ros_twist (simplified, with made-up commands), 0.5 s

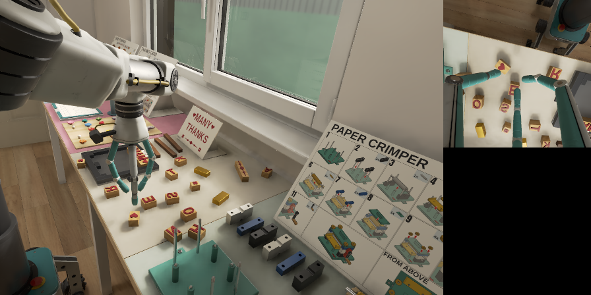R 342 -276 66, 0 0 -100, 29 96 0, 41, tips 0 -45 199, 15 9 200, -15 9 199. Base. Camera 140 -860 495, 56 70 -44, 80 -59 9

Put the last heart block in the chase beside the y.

twist: {linear: {x: -0.008, y: -0.025, z: -0.026}, angular: {x: -0.01, y: 0.00, z: -0.16}}
gripper: {position: 0.041}
thumb: {thumb_x: 0.000, thumb_y: 0.000, thumb_z: 0.000}
index: {index_x: 0.000, index_y: 0.000, index_z: 0.000}
middle: {middle_x: 0.000, middle_y: 0.000, middle_z: 0.000}
cmd_vel: {linear: {x: 0.000, y: 0.000}, angular: {z: 0.000}}
